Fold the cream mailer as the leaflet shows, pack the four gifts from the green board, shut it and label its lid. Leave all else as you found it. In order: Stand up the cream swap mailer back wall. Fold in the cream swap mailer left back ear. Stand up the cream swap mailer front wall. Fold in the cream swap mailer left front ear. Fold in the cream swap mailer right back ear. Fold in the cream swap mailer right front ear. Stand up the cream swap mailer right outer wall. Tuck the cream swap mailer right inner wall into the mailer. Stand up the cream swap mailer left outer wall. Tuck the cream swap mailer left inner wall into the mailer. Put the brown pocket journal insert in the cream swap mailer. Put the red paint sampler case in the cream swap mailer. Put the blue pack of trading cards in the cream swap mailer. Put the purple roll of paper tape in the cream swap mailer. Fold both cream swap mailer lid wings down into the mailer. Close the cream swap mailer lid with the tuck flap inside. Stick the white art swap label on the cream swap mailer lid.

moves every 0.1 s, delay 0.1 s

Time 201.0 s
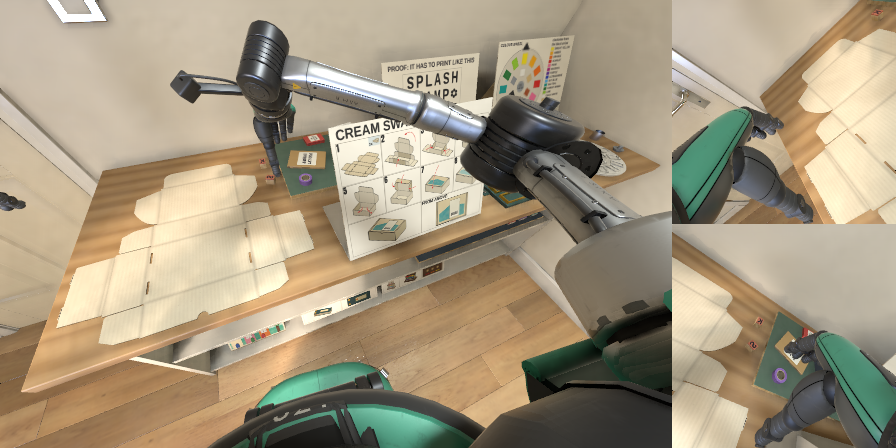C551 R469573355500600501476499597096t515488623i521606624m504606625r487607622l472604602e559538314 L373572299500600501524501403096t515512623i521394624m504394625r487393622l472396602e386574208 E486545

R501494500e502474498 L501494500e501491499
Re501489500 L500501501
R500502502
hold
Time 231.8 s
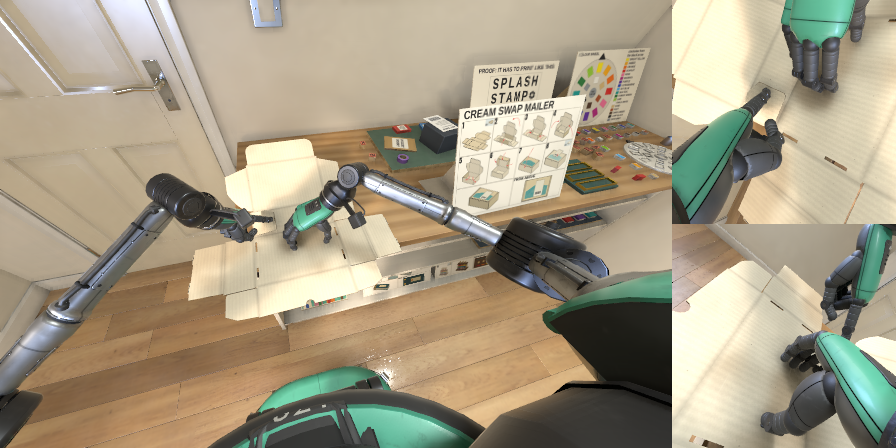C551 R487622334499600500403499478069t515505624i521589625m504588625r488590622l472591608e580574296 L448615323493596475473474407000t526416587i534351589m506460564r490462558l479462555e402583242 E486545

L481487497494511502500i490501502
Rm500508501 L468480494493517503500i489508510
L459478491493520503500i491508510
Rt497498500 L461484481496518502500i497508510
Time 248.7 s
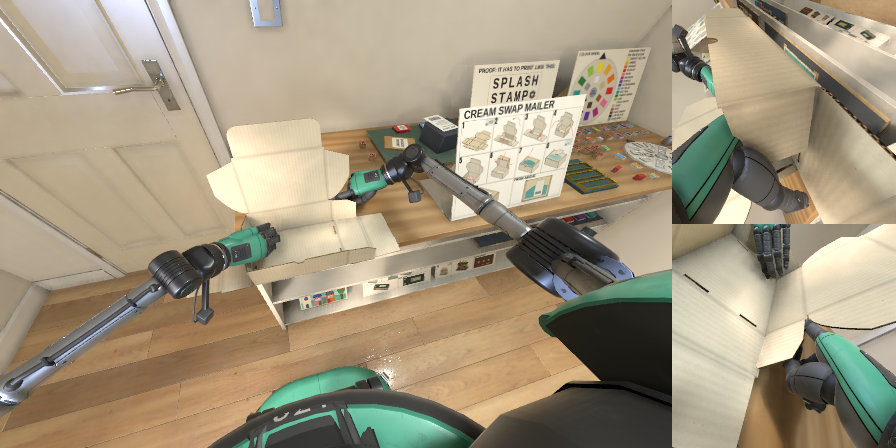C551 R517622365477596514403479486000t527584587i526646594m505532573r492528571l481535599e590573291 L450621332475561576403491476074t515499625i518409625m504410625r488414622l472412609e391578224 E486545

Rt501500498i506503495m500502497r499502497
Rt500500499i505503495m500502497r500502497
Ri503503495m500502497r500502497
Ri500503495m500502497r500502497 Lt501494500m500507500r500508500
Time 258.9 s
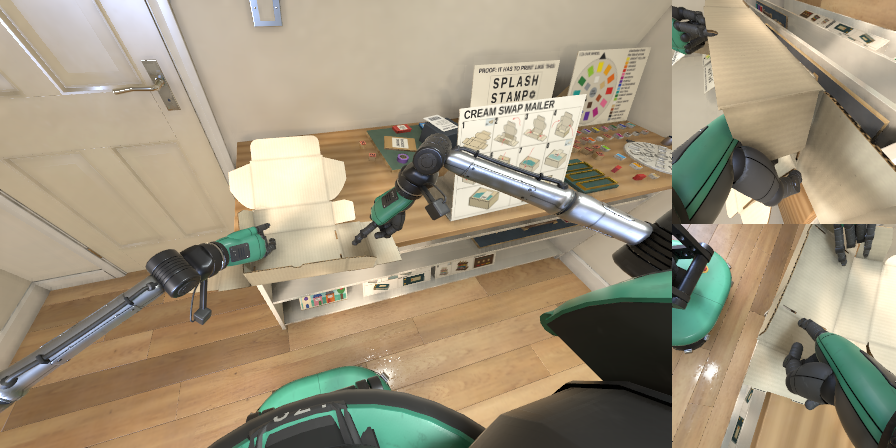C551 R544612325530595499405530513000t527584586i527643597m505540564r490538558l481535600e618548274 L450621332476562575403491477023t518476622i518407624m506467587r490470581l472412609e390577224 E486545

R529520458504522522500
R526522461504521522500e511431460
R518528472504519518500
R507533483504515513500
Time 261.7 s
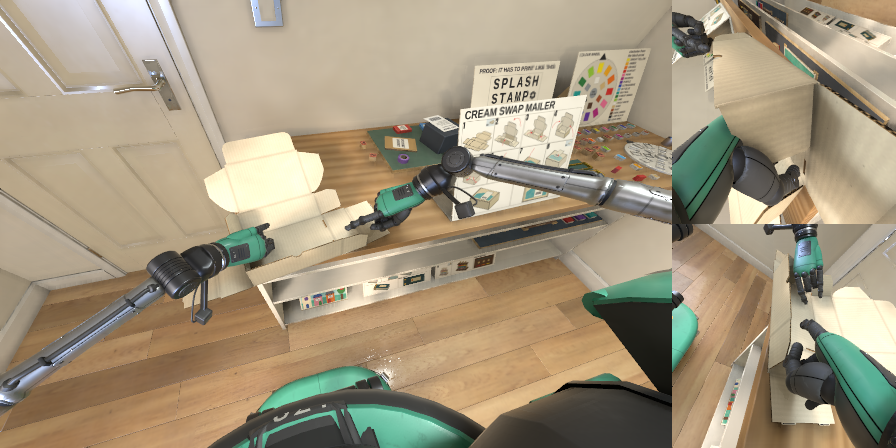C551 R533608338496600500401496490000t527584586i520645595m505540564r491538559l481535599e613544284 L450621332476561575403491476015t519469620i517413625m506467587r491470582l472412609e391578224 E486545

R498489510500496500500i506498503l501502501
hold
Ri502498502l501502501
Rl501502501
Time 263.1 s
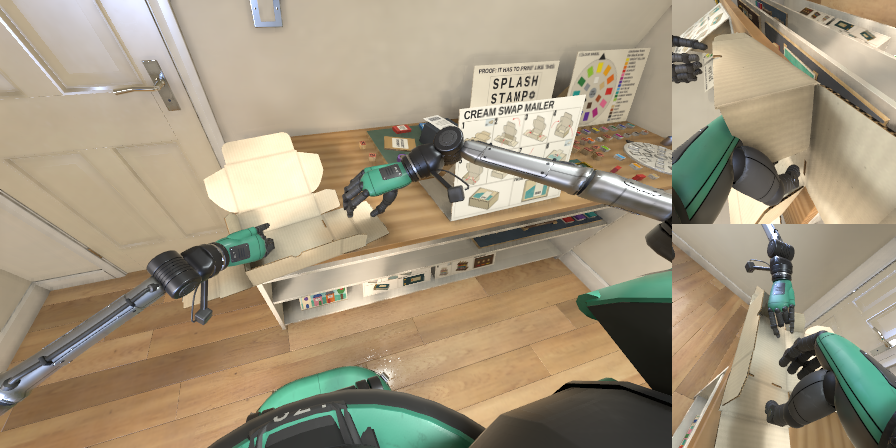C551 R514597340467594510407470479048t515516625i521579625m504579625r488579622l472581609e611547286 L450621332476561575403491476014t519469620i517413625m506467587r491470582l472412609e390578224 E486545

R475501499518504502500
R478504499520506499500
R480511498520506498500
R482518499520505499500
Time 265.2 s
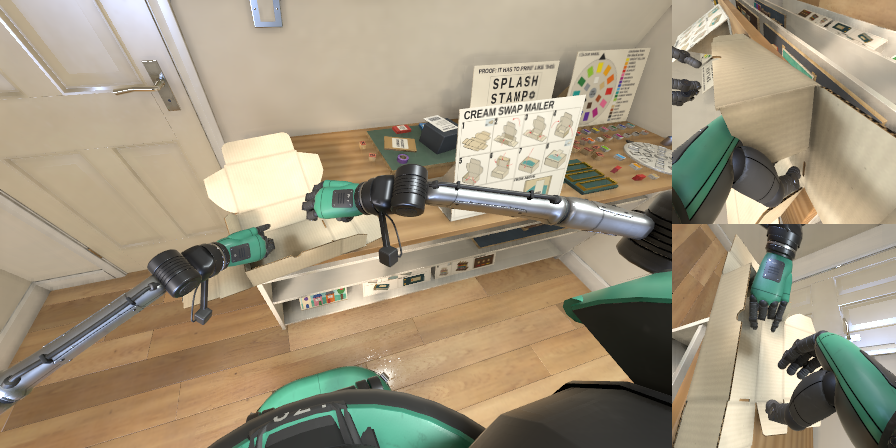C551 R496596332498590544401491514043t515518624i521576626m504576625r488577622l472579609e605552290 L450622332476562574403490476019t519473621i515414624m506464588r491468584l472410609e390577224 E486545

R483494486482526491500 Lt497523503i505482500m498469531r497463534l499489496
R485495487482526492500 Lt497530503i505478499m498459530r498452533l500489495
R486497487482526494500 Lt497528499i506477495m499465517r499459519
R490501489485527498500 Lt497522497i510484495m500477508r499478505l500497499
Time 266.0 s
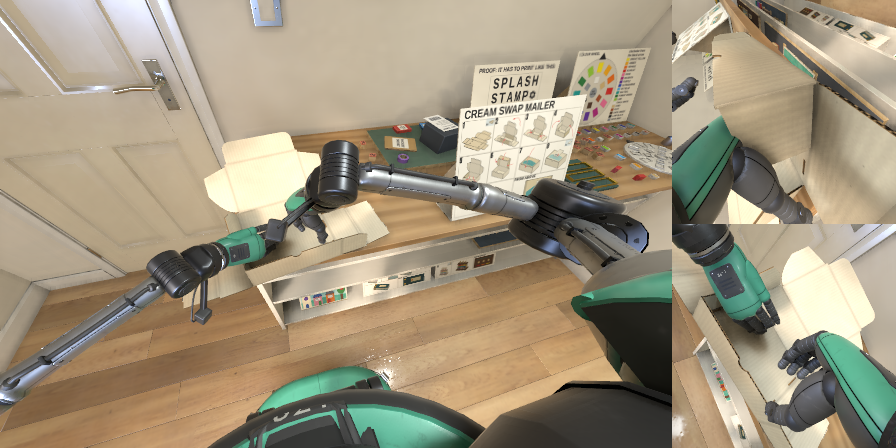C551 R490597321516599498435512575044t515517624i521576626m504576625r488577622l472579609e583561303 L450622332476561575403491476096t514514622i517393622m504409624r488407621l472401605e390578224 E486545

R498515493493522503500 Lt501490503i505509503m500502501r500501500l500501500
R499522496495513502500 Lt501482504i503512503m500506500r500505500l500505502
R499526499 Lt502473503i503517503m500509500l500510505
R500528500 Lt502466500i503522503m501510499
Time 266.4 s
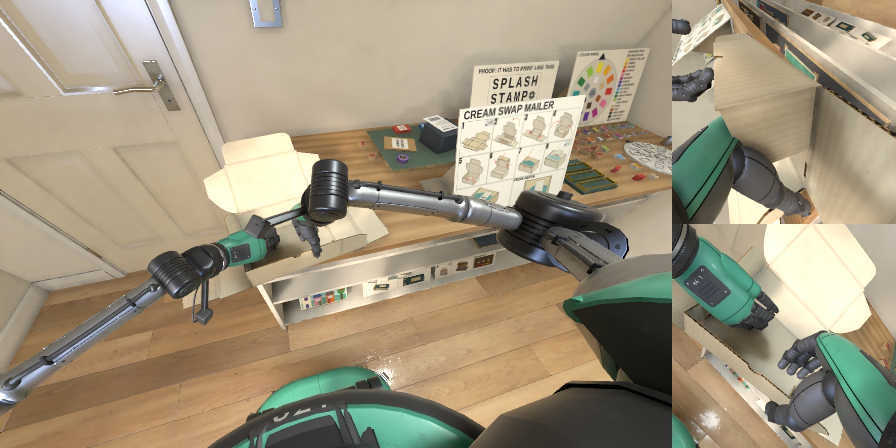C551 R489607319511599488451516586044t515517624i521576626m504576625r488577622l472579609e581566301 L450622332477562575403492477071t515493626i516399625m504414625r488410621l472406607e390578224 E486545

R500525500 Lt501476499i504519503m501506499
R500515500 Lt500490498i504515501m500505499r500504500l500505501
R499506500 Lt500495497i504519499m500512499r500509500l500509501
Lt500501498i504517499m500510500r500514500l500513500
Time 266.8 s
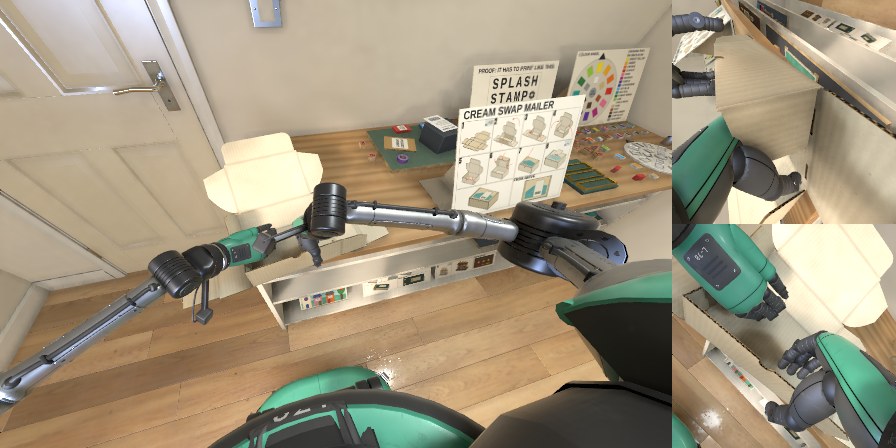C551 R489612319511599488451516586044t515517624i521576626m504576625r488577622l472579609e581568300 L450622332477562575403492477042t516475624i517413625m504425624r488416621l472416610e390578224 E486545

Lt500504500i504512500r500513500l500512500
Lt499507501i504505500m500501501
Lt499507501
Lt500506500i504503500
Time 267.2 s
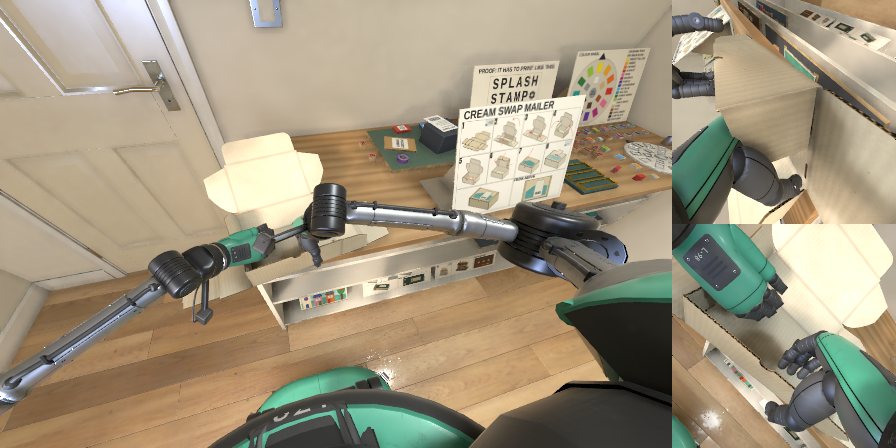C551 R489612319511599488451516586044t515517624i521576626m504576625r488577622l472579609e581568300 L450622332476561575403491477045t515482624i517416625m504428625r488427621l472425609e390578224 E486545

Lt500505500
Lm500499500
Lt500502500
Lt500502500i504503500
hold
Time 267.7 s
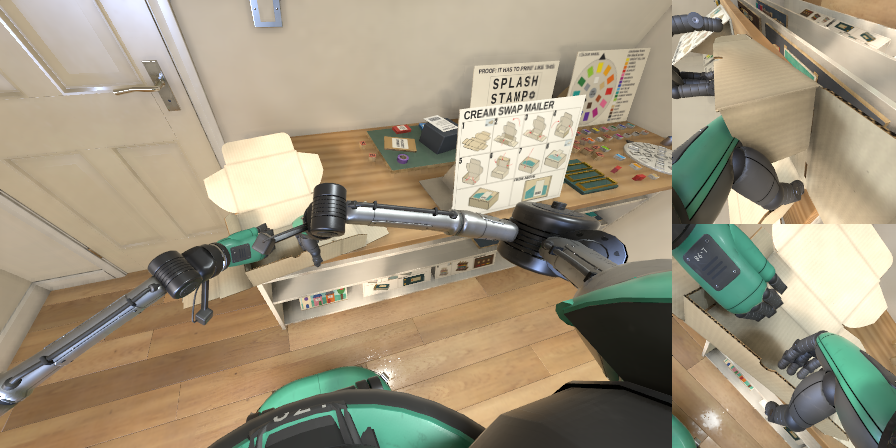C551 R489612319511599488451516586044t515517624i521576626m504576625r488577622l472579609e581568300 L450622332476561575403491477051t515487624i517415624m504427625r488427621l472425609e390578224 E486545

Li504503501
R499500501t500505500i500495500m500495500r500494500l500495500
R499501502
R498502503i500495500m500495500r500494500l500495500
Rt500504500i500494500m500494500r500494500l500495500
Rt500503500i500494500m500495500r500494500l500495500
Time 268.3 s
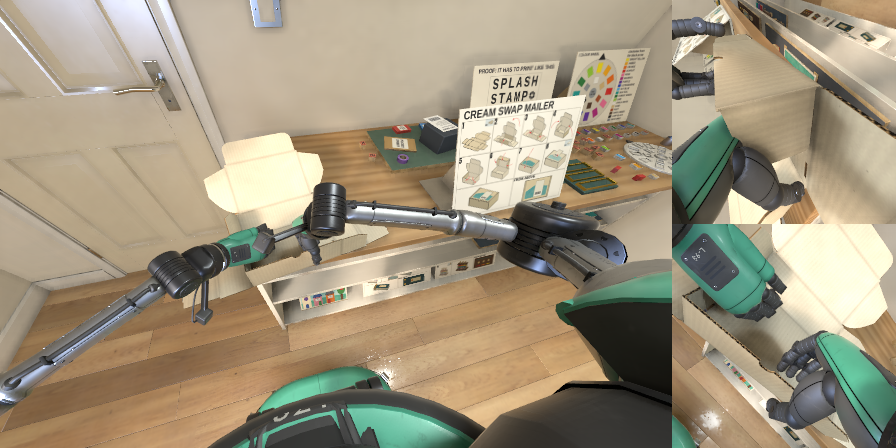C551 R488612319511599488451516586033t515522624i521570626m504570626r488570622l472573609e581568300 L450622332476561575403491477051t515488624i517415625m504427625r488427621l472425609e390578224 E486545

Rt500504500i500494500m500494500r500494500l500495500
Rt500504500i500494500m500494500r500494500l500495500 Lt500501500
Rt500504500i500494500m500494500r500494500l500495500
Rt500504500i500494500m500494500r500494499l501494500
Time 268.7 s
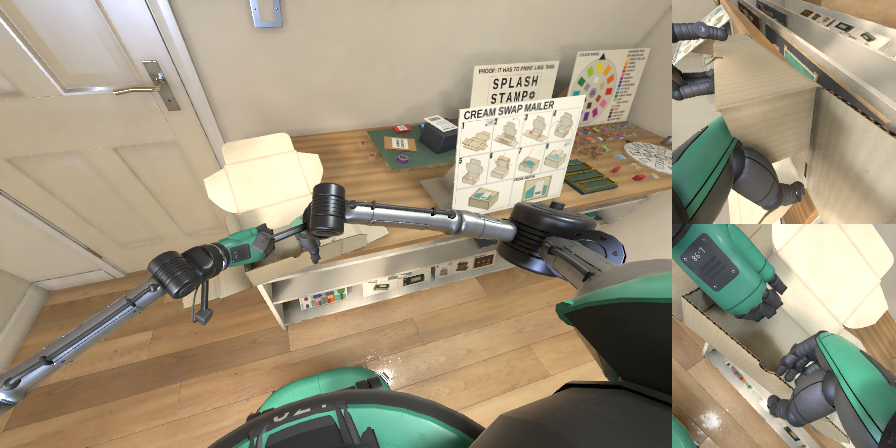C551 R488612319511599488451516586021t515527624i521563626m504563626r488563622l472567609e581568300 L450622332476561575403491477052t515488624i517415625m504427625r488427621l472425609e390578224 E486545

Rt500504500i500494500m500494500r500494499l501494500
Rt500504500i500494500m500494500r500494500l500494500
Rt500505500i500494500m500494500l500495500
Rt499505500i500494500m500494500r500495500l500495500
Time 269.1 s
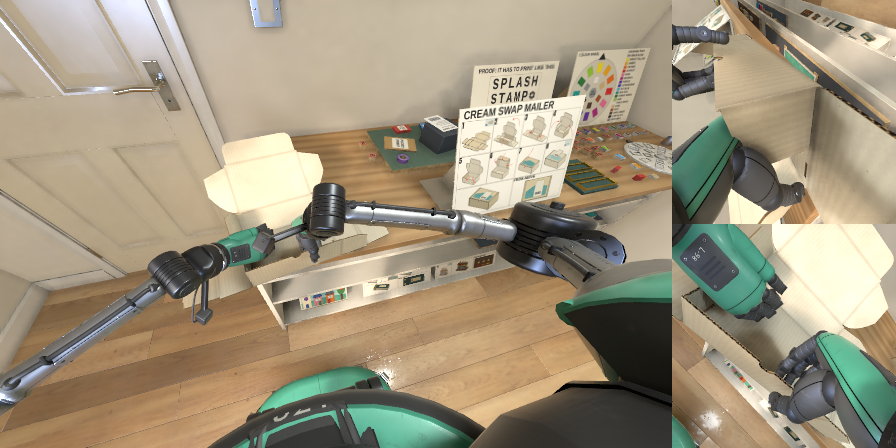C551 R488612319511599488451516586011t516530624i521556626m504557626r488556622l472560609e581568300 L450622332476561575403491477052t515489624i517415625m504427625r488427621l472425609e390578224 E486545

Rt499505500m500495500r500495500l500494500
Rt500505500i500499499l500495500
Rt500505500m500499499 L497509498
Rt500505500 L497503496
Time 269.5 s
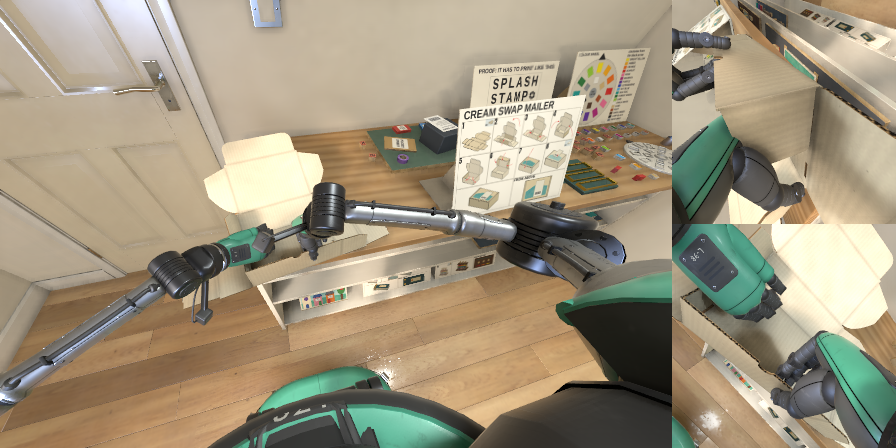C551 R488612319511599488451516586002t515536624i521554626m504552626r488551622l472554609e581568300 L450622332476561575403491477052t515489624i517415625m504427625r488427621l472425609e390578224 E486545

R500500500t500501500i500497499m500498499r500499500l500498500 L497497493
Rt501510496i499493498m500495498r500496500l500496500 L499490491
Rt502520492i499488496m500493497 L500485491
Rt503527488i499486494m501492496 L500483489500500500500t500499501m500491501r500491500l501492500
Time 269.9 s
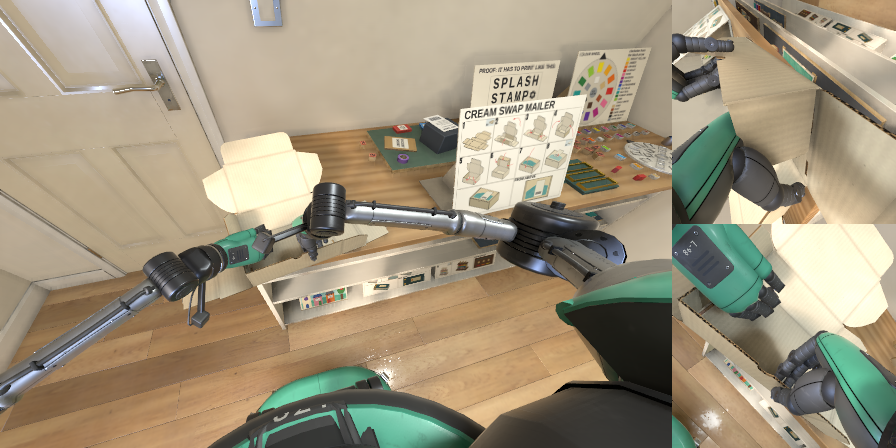C551 R489612319511599488451516586000t515537625i521552625m504551625r488549622l472551610e581568299 L450619329475561575403490477051t515489624i521418626m504427625r488427621l472425609e389576222 E486545

Rr501496498 L498485486t500505501i500495500m500486501r500487501l500485500
Rr501495498 L497488484499499500500t500511500i500489500m500482500r500482500l500482498
L497490484t500512500i500488500m500486500r500485500l500487497
Rr500497498 L498494490499500500500
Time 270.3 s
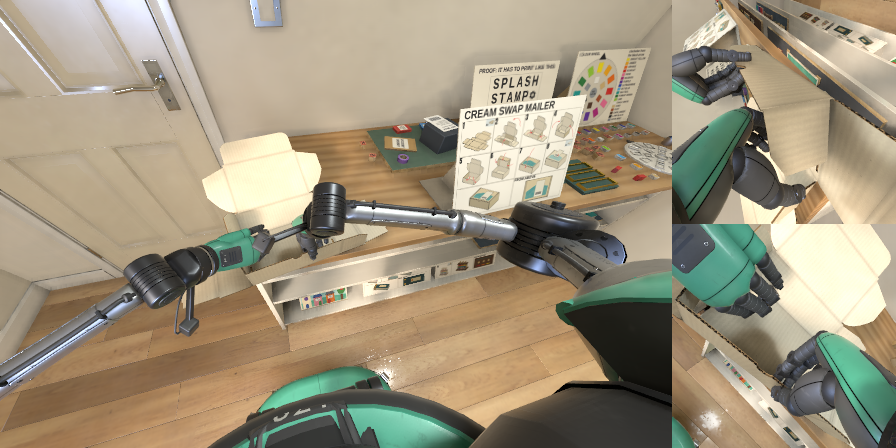C551 R489612319511599488451516586000t516538624i522551625m505550625r488548622l472549609e581568299 L449613324475562574404489476069t515495625i521411626m504412626r488412622l472409609e386572218 E486545

R500500499500501500500 Lm500496500
R501500497500504500500 L500500500
R502500495500506500500
R502500494500508500500
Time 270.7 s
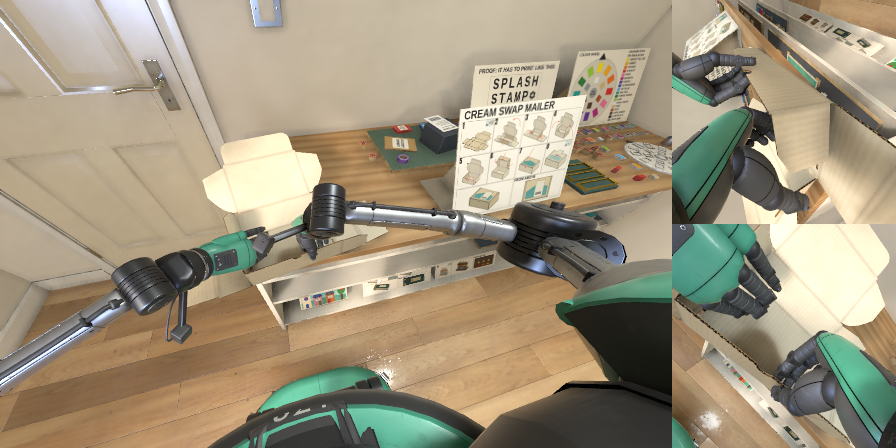C551 R489612318510599488454515587000t516538624i522551625m505550625r487548622l472549609e581569299 L449612322475562574403489476080t515501625i521406626m504406626r488405622l472405607e385571217 E486545

R502500493500508500500
R502501493500508500500
R502501494500507500500
R501500496499505500500
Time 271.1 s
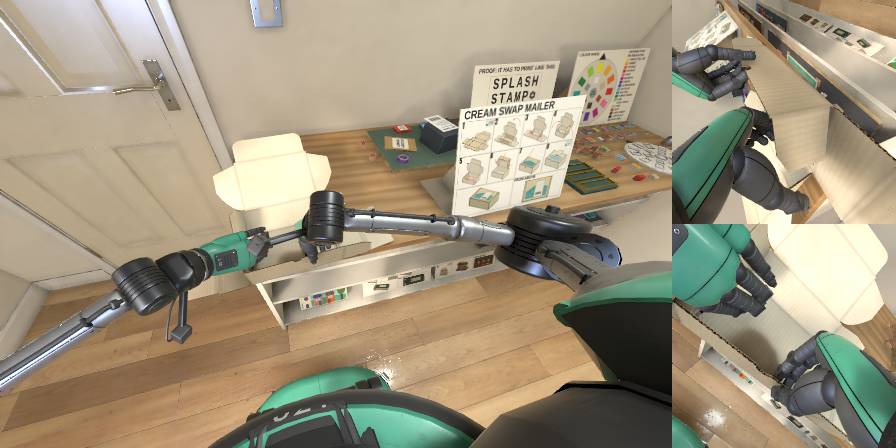C551 R490612316509599488465515592000t516538624i522551625m505550625r487548622l472549609e580570298 L449612322475562574403489476080t515501625i521406626m504406626r488405622l472405607e385571217 E486545

hold
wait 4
R501500500 L500499499
hold
R501500499t501525489r501496498
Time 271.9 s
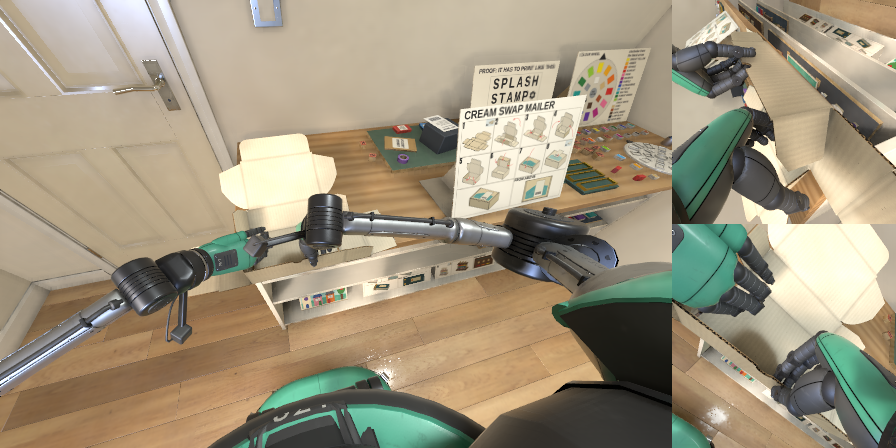C551 R490612315508599487466515593000t516538624i522551625m505550625r487548622l472549609e580570298 L449612322475562574403489476080t515501625i521406626m504406626r488405622l472405607e385571217 E486545

hold
hold
hold
L499506506
R500500501 L498513512
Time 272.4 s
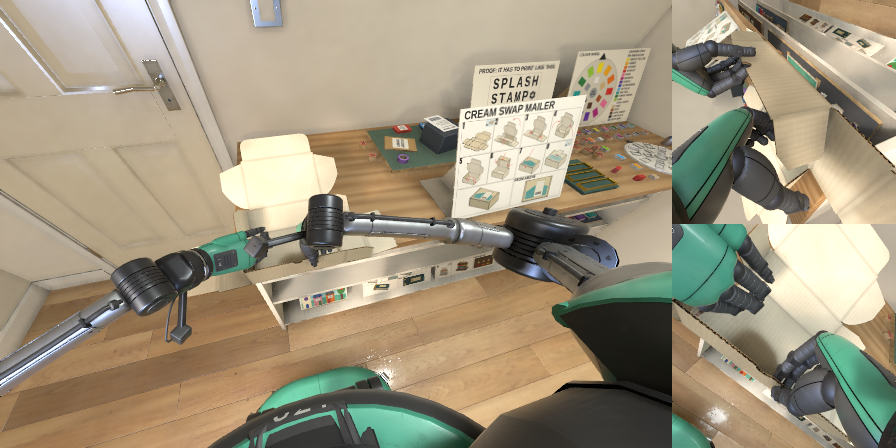C551 R490612315508599487466515593000t516538624i522551625m505550625r487548622l472549609e580570298 L449614323475562574403489476080t515501625i521406626m504405626r488405622l472405607e385571217 E486545

L497517516
R500500502 L497516516
R500500502 L498513516
L500512515
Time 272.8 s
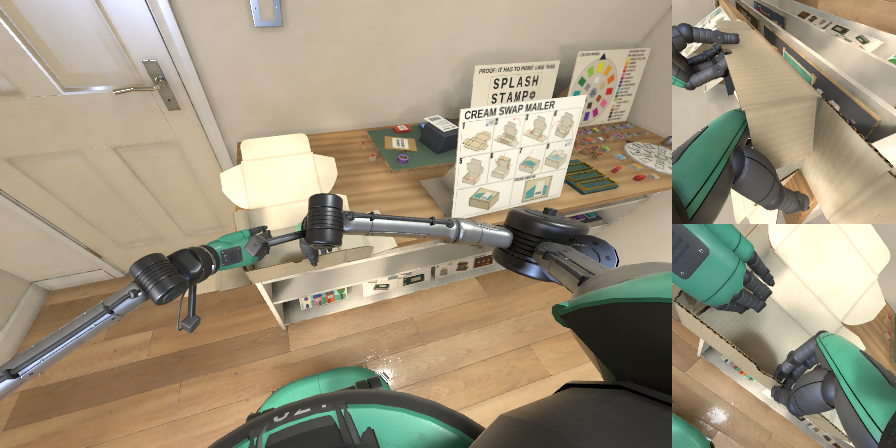C551 R490612316508599486466516593000t516538624i522551625m505550625r487548621l472549609e580570298 L448619329475562574403489476080t515501625i521406626m504405626r488405622l472405607e388575221 E486545

R500500501 L501511512501500500500
L501512508501500501500
L500511504501500501500
Ri497486494m500492496r501495498 L498510501
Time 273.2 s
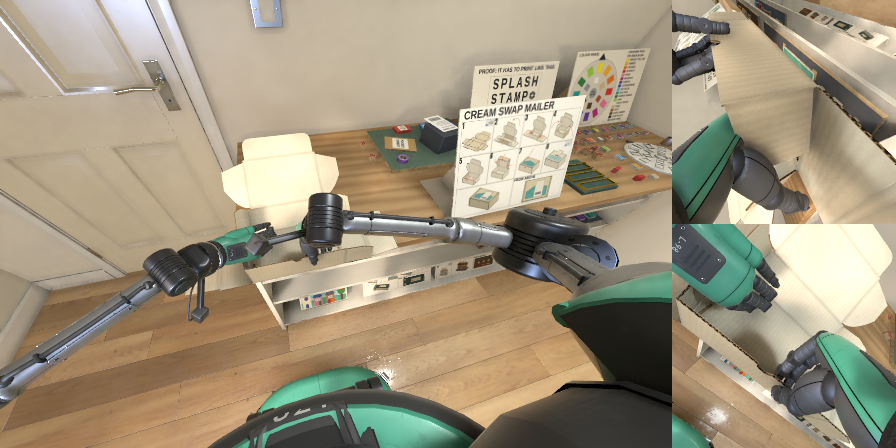C551 R490613316508599487466515593000t516538624i522552625m505550625r487548622l472549609e580571299 L449621333476561575403491477080t515501625i518407626m504405626r488405622l472405607e390577225 E486545

R500499501
Re499497503
Rr502494497 Lt500499499i504499500
hold
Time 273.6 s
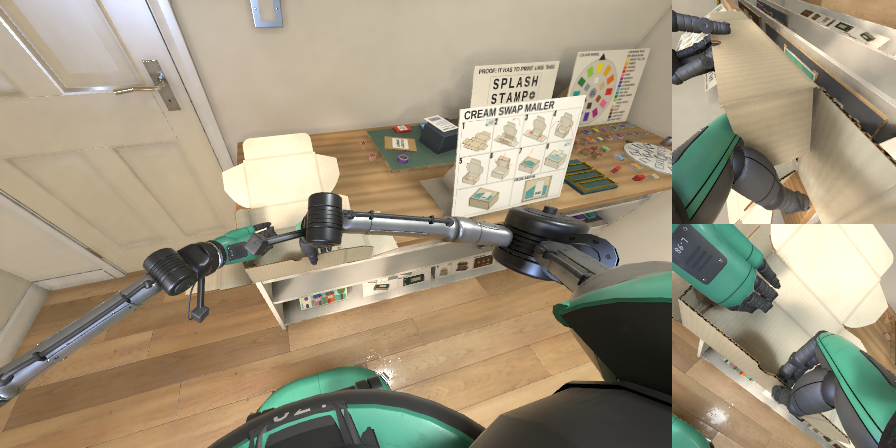C551 R490612316508599487466516593000t515538624i519551625m504550625r487548622l472549609e580570299 L449621333477562575403492477080t515501625i518406625m504405626r488405622l472405607e389576225 E486545

hold
Rt500512496i501493497m500496498r500497499 Li505499500
Rt499500500i500499500m500499500r499500500
Rt500499500i500501500m500501500r499501500l500501500 Li506499500
Rt500499500i499502500m500502500r500502500l500502500 L498509500
Rt500498499i499502499m500502499r500503500l500503500 Li507499500
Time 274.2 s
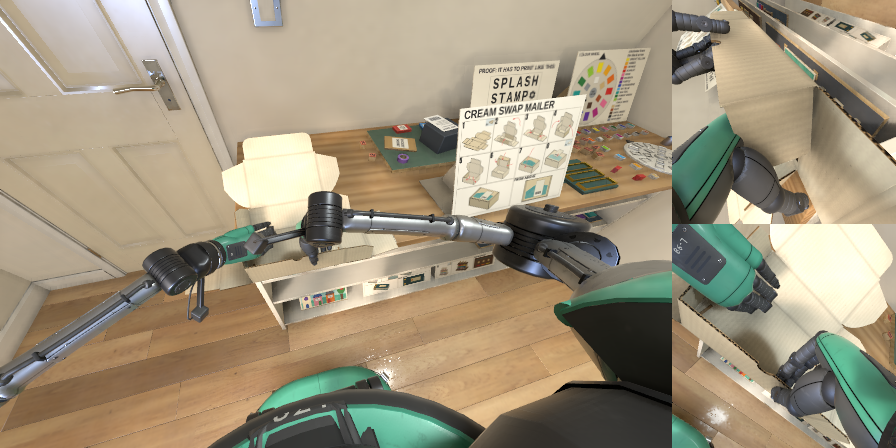C551 R490612316508599487466516593001t515536625i519554626m504552626r487550622l472550609e580569299 L449621333477561575403492477079t515500624i519406625m504405626r488405622l472405607e389576224 E486545

Rt500498500i499502500m500503500r500503500l500504500 Lt500500501
Rt500492500i500510500m500511500r500512499l500510500 Li507498501
Rt500487500i501514500m500514500r500516500l499518500 Li507498501
Rt500483500i502517500m500517500r500521500l500520500 Li507498500
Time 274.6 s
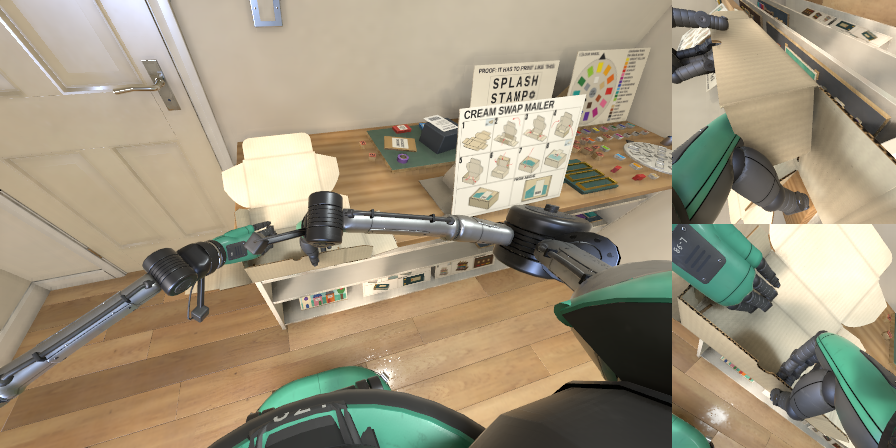C551 R490612316508599486466516593017t515530624i519562625m504562625r487560622l472560609e580569299 L449621333477561576403492477079t515501625i520407626m504405626r488405622l472405607e389577224 E486545

Rt500483500i502518500m500517500r501519500l500519500 Li508498500
Rt500490500m500513500l500513500
Ri501507500r501507500l501509500 Lt500501500i508498500
Rr500503500
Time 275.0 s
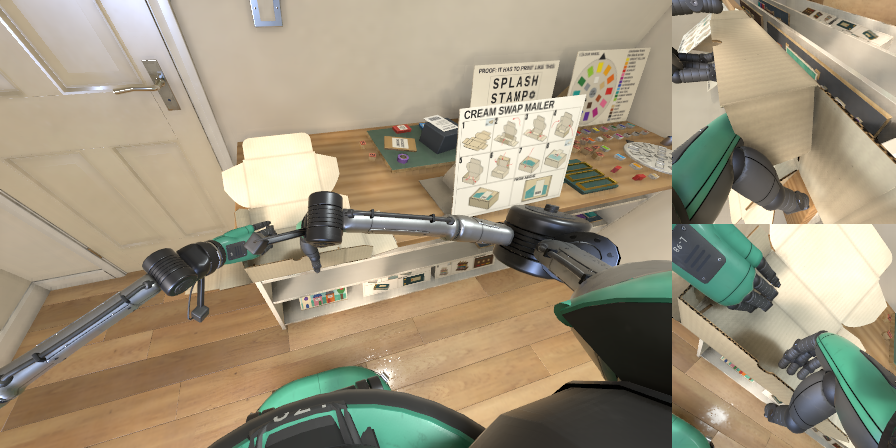C551 R490612316508599486466516593049t515515624i521579625m504579625r488579622l472580610e580569299 L449621333477561576403492477079t515501625i521407626m504405626r488405622l472405607e389577224 E486545

Li508497500
hold
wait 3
R499493501 Lt500499499
R499481501
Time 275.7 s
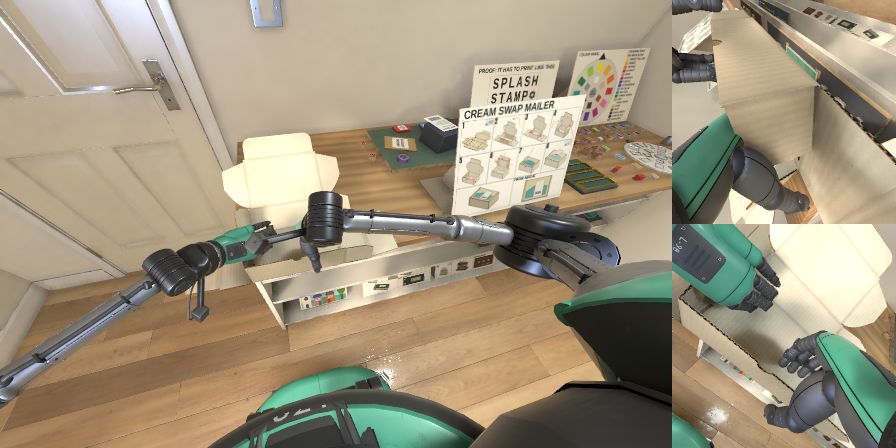C551 R490610316508599487466515593050t515514624i521579625m504579625r488580622l473582610e580569300 L448620333477560576403493476080t515501624i521406626m504405626r488405622l472405607e389577224 E486545

R503472505501495500500
R510472512501486502500 Li508496499
R516479518501477503500
R519487521501472504500
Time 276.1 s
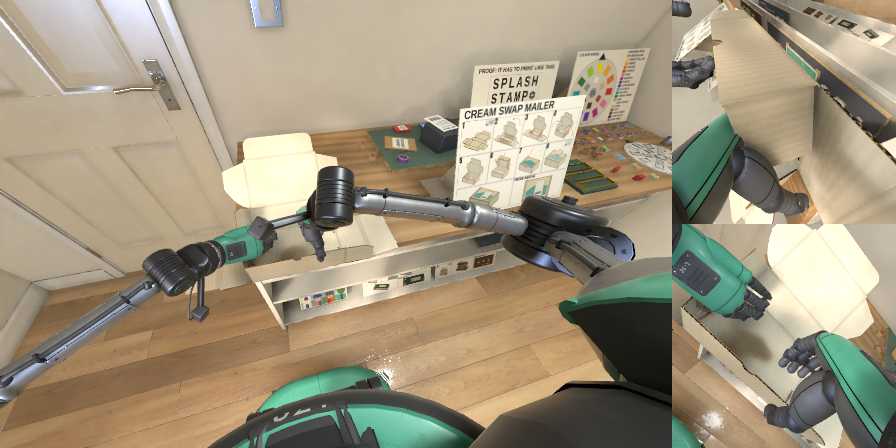C551 R494600321509599490446513583050t515514624i521579625m504579625r488580622l473582610e586564300 L448620333477560576403493476080t515500624i521406625m504405626r488405622l472405607e390577224 E486545

R520492522501471504500 Lt500500501
R520494522501471504500
R520494522502470505500
R520493523502470505500
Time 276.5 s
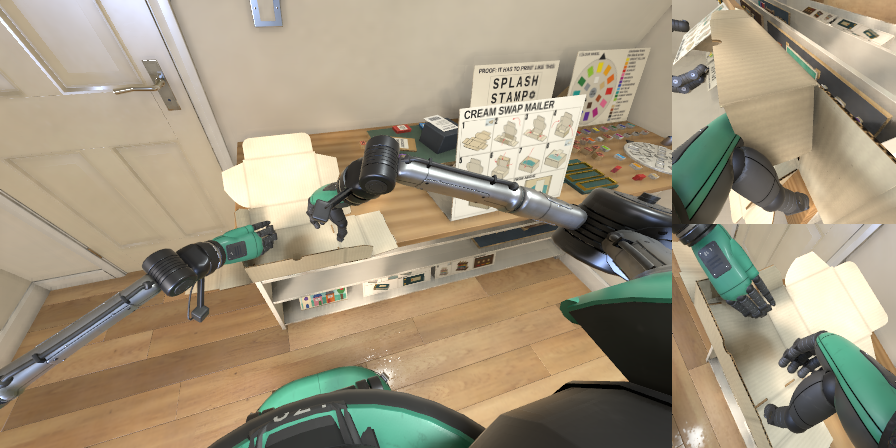C551 R501598328507600495419508559050t515514624i521579625m504579625r487580622l473582610e599557294 L448620333477560576403493476080t515501625i521406625m504405626r488405622l472405607e390577224 E486545

R521494523501471505500
R521494523501471504500 Li507497500
R519495520501473504500
R515495517502478504500e502495500
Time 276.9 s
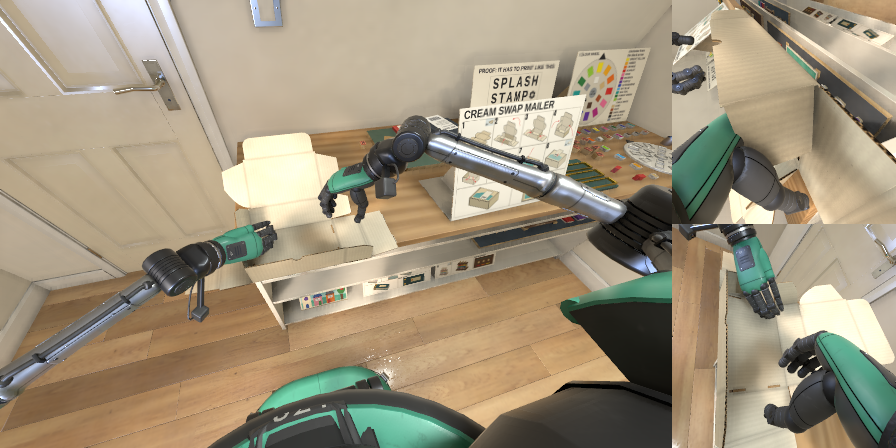C551 R510594337501600499402501519050t515514624i521579625m504579625r487580622l473582610e604553292 L448620333477560576403493476080t515501625i521406625m504405626r488405622l472405607e389577224 E486545

R510497512501485503500e500496501
hold
hold
hold
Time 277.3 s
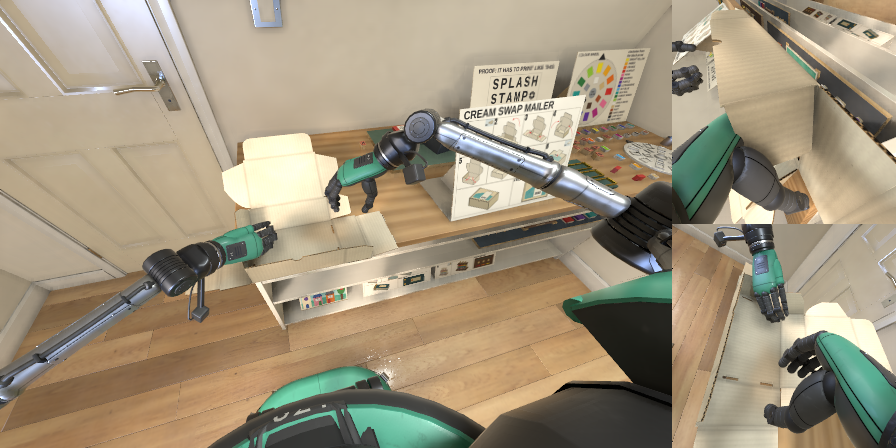C551 R511594339499600500400499510050t515514624i521579625m504579625r487580622l473582610e604553292 L448621334477560576403492476080t515501625i521406625m504405626r488405622l472405607e390577224 E486545

hold
Lt500500499
hold
R500501502
hold
R499501502 Li507496500
R499501502
Lt500500501
